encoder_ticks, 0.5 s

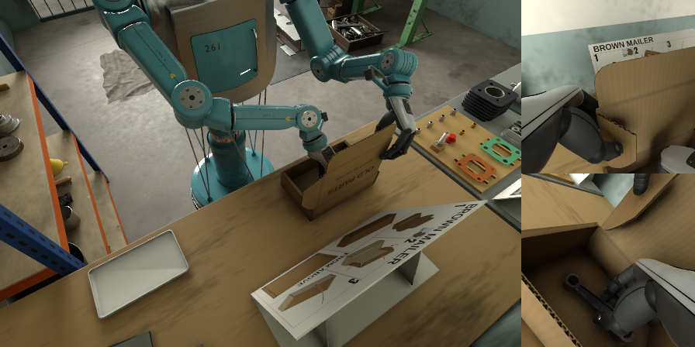R joints 69 -6 -89 61 28 -63 68, 545 108 17, 0 0 -100, 97 22 1, 14, tips 14 30 124, 20 59 125, 4 60 125. L joints 35 14 1 96 40 -76 19, 601 200 158, 11 -57 -81, -99 -5 -10, 20, tips 12 -26 124, 21 -61 126, 4 -60 126. Torso joints 294. Base. Camera 894 -293 722, -54 28 -80, 48 87 -3
2832,1975,1039,2747,2363,1334,2826,14,14,30,124,20,59,125,4,60,125,2450,2207,2058,3141,2501,1188,2264,20,12,-26,124,21,-61,126,4,-60,126,294,0,0,2048

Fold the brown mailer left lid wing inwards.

2826,1973,1034,2739,2357,1341,2829,0,18,59,113,20,43,118,5,49,120,2457,2205,2049,3128,2498,1199,2265,0,17,-57,113,20,-41,118,4,-50,121,294,0,0,2048
